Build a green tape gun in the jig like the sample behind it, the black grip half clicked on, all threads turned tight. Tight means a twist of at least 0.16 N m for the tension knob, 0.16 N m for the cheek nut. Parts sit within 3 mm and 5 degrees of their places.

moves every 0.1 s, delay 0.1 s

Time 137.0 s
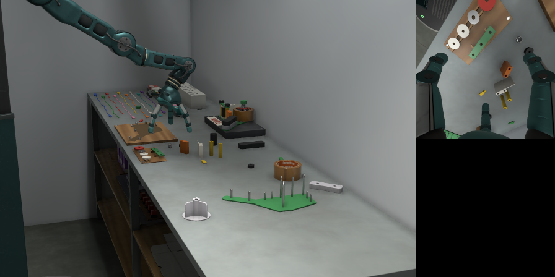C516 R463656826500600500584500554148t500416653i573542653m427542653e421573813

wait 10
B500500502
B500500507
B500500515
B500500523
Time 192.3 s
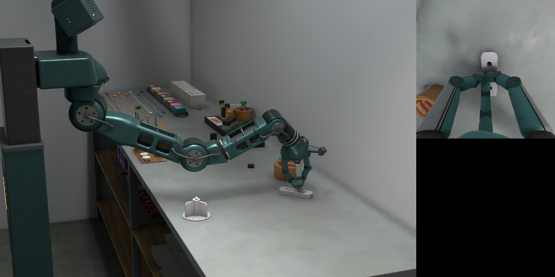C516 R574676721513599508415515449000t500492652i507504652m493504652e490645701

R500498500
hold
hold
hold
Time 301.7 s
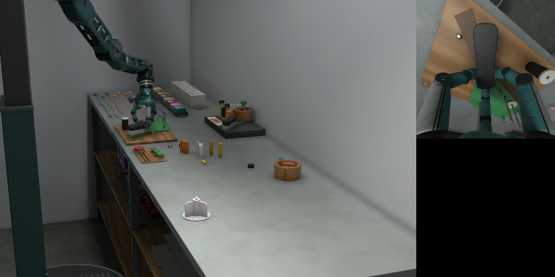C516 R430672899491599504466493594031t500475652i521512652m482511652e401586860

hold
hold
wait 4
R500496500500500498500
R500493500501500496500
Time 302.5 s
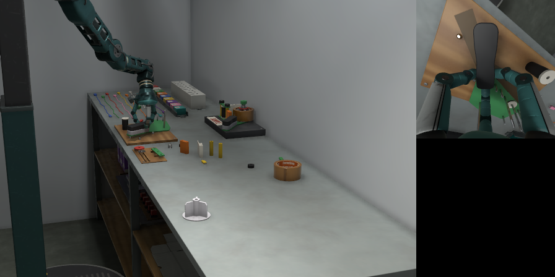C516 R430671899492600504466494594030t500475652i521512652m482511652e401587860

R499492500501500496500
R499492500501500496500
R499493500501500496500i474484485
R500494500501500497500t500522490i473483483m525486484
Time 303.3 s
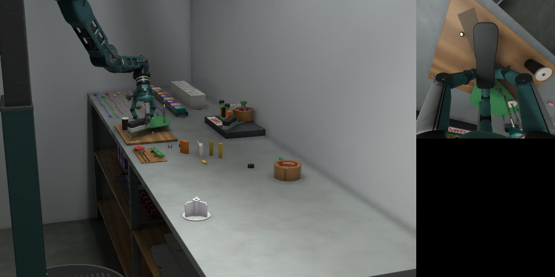C516 R430667899499600505466495594029t500476652i521512652m482510651e397591855

Rt500528485i466478475
Ri466478475
Ri466478475
Ri466478475
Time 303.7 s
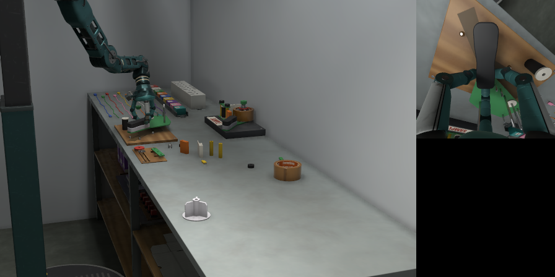C516 R430667899500600506466494594029t500476651i521512652m482510651e396592855

Ri466478475
Ri466478475
Ri466478475
R499499499500498500500i466478475
R499499497500495500500i466478475
R498500496500493500500i466478475
R498500496499493500500i466478475
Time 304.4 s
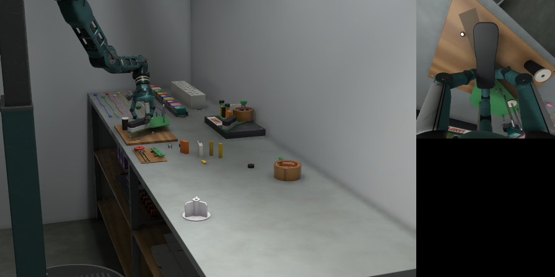C516 R430667898499600505462495592029t500476651i521512652m482510651e395593853

R498500496499493499500i466478475
R498501496500493499500i466478475
R497501496500492500500i466477475
R498500497500492500500i466477475
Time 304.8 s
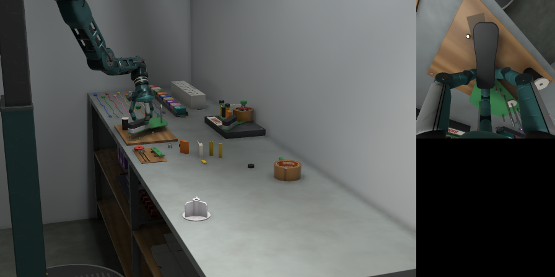C516 R429668897499600504452496588029t500476651i521512652m482510651e394595851

R498501496500493500500i466477475
R498501496500493500500i466477475
R498501497500493499500i466477475
R498502497499494499500i466477475
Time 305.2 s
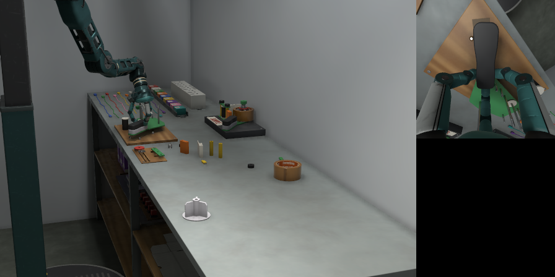C516 R428668895499600503443497582029t500476651i521512652m482510651e392597849

R498502497500495500500i466477474
R498501497500497500500i467477474
R499501498i467477475
R499501498i467477475
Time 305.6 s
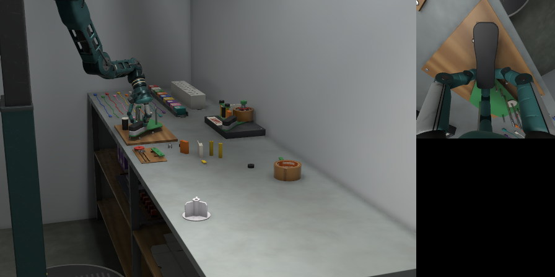C516 R427669894499600502438498578029t500476651i521512652m482510651e391598847

Ri467477475
Rt501528485i467477474
Rt501528485i467477474
Ri467476475m531482477
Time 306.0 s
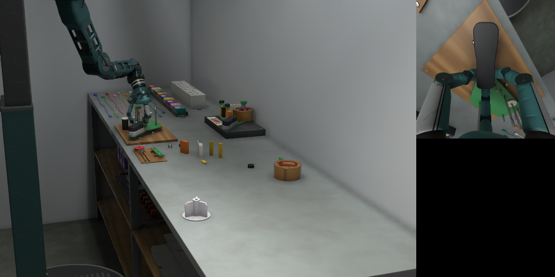C516 R427670894499600502438498578029t500476651i521512652m482510651e391598847

Ri467476475
Rt501528485i467476474
Rt501528485i467476474
Rt501528485i467476474
Rt501528485i467476474
R500501500t501528485i467476474
R500503500t501528485i467476474
R500504499t501528485i467476474
R500504499t501528485i467476474
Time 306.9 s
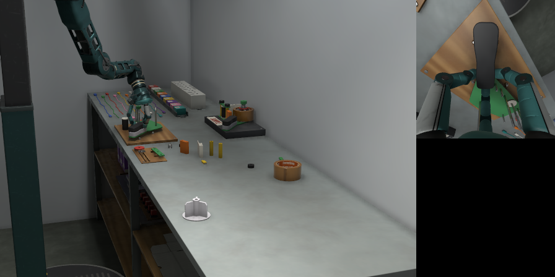C516 R427671894499600502438498578029t500476651i521512652m482510651e391598847

R499505500t501528485i467476474
R499504500501500500500t501528485i467476474m531483477
R500504500t501528485i467476474
R500503500t501528485i467476474
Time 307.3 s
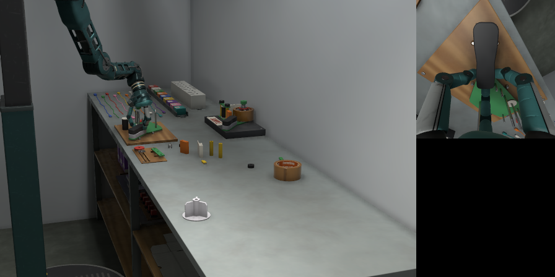C516 R427673894499600503438497578029t500476651i521512652m482510651e391597847

R500501500t501528485i466476474
R500500500t501528485i466476474
Rt501528485i466476474m530483478
Rt501528485i466476474
Rt501528485i466476474
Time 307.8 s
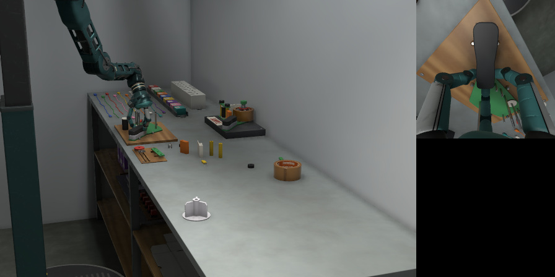C516 R427674894499600503438497578029t500476651i521512652m482510651e391597848

R500500500500500500500t501522490i473481482m524487485
Rt500508497i490493496m509495496
Rt500499500i500500501m499500500
Rt500499500i501500500
Rt500499499i501501499m499500499
Rt500499499i501501499m499501499
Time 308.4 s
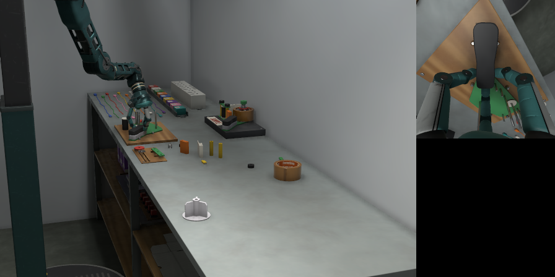C516 R427674894499600503438497578035t500473651i523513652m480512652e391597848

Rt500496500i504502500m495503500
Rt500495501i504502500m493504501
hold
Rt500499501
Rt500501500
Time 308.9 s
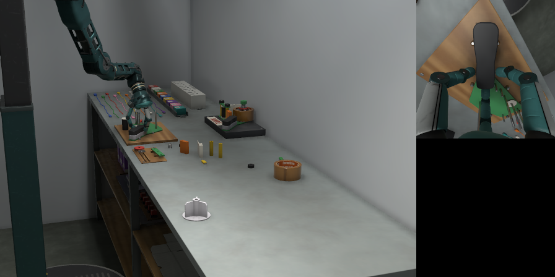C516 R427674894499600503438497578046t500468652i527516652m473515652e391597848

Rt500501500
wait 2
R500496500
R500492500
R500489500
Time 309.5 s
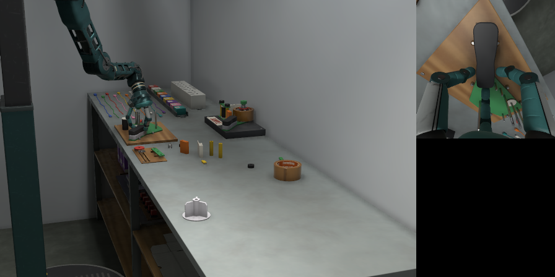C516 R427672894499600503438497578046t500469652i527516652m473516652e391598847

R500489500
R500493500
hold
R500499500
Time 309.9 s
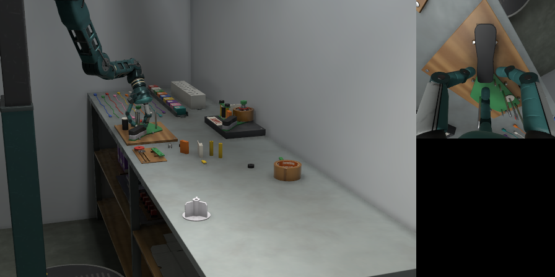C516 R427669894499600503438497578046t500469652i527516652m473516652e391598847

hold
hold
R498492502500497500500t500502500i498499500m502499500
R496484505500493500500t500504499i495497498m505497498
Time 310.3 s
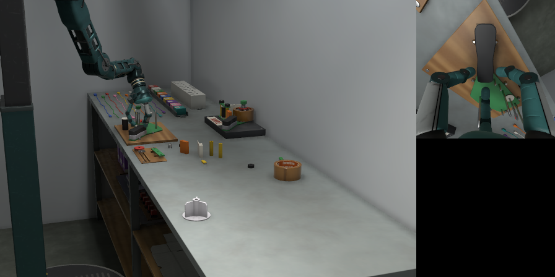C516 R427668894499600503437497577045t500469652i527516652m473515653e390598846

R491483511500485500500t500513496i484491494m517490493
R485488517499477500500t500501500i499499500m502499500
R480493523499470499500t500508497i490494496m510494496
R478496526499466499500t500495502i507504503m492505503
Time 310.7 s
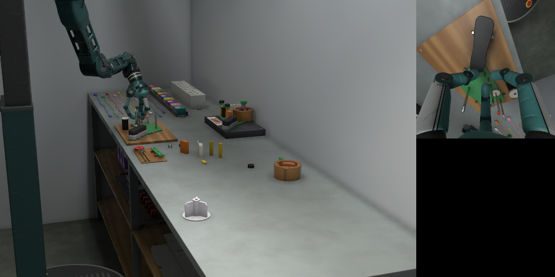C516 R421662901499600501416498555027t500476650i518511650m483510650e387599847

R477498527500465500500m493504503
R477498527500464500500
R477498526500465499500
R479499524500468499500
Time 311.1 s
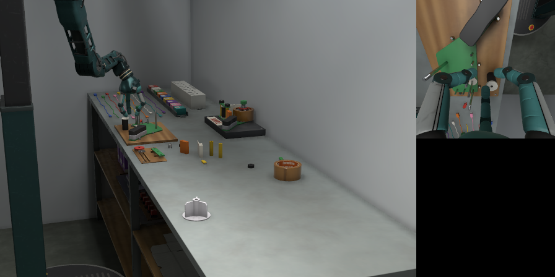C516 R412662912499600500400499506039t500472652i524514652m476514653e382599848

R484501519500475500500
R489504513501483500500
R494505507501490500500
R497506503
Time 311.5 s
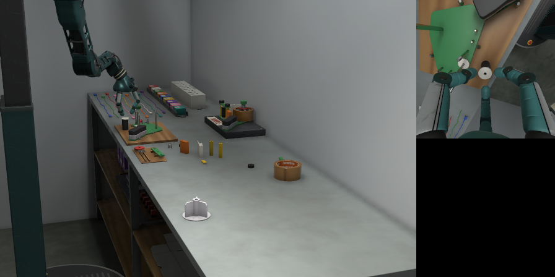C516 R406663918500600500402500478039t500472652i524514652m476514653e380598849

R499504501500499500500
R500502500
R500501500
hold
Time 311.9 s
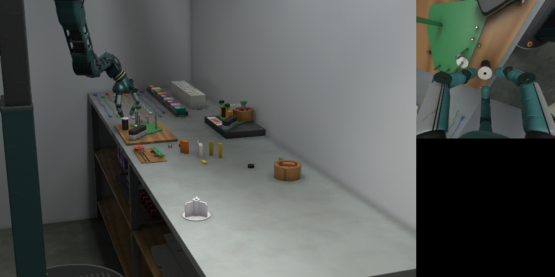C516 R406664918500600500403500477039t500472652i524514652m476514653e380598849

hold
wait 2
R501507500
R501513500
R501516500
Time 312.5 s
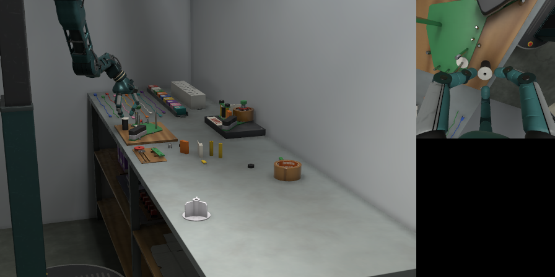C516 R406666918500600500403500477039t500472652i524514652m476514653e380598850

R500516500
R500512500
R500508500
hold
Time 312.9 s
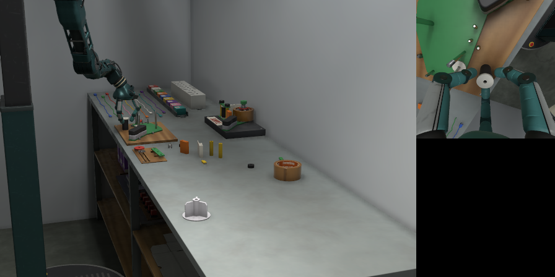C516 R406672918500600500403500477039t500472652i524514652m476514653e380597851

R500501499
hold
hold
Rt500502501i498499501m503498500
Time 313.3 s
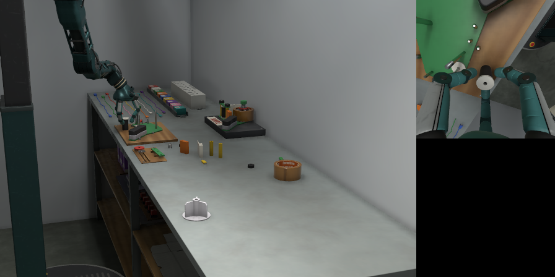C516 R406672918500600500403500477039t500472652i524514652m476514653e380597851

Rt500504501i496498501m505497500
Rt500505500i496498500
Rt500506500i495497500m505497500
Rt500506500i495497500m505497500
Rt500506500i495497500m505497500
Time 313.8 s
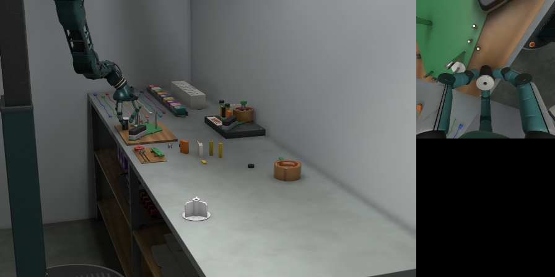C516 R406672918500600500403500477027t500479653i520511653m481511653e380597851

Rt500501500i495497500m501499500
Rt500504498i495497498m505497498
Rt500508496i491495495m510494495
Rt500510496i490494494m512493494
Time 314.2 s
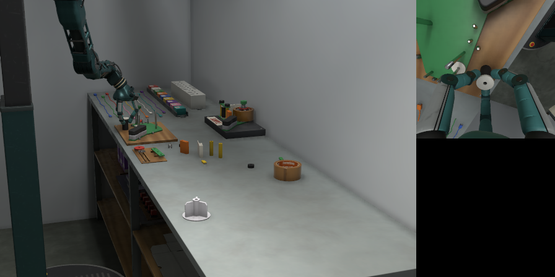C516 R406672918500600500403500477023t500481653i517510653m483510653e380597851

Rt500509496
hold
hold
R500491500500500501500
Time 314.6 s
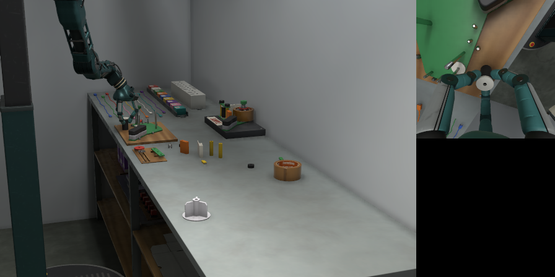C516 R406672918500600500403500477022t500481653i517510653m483510653e380597851

R500481500
R501474500
R500471499
R500469500
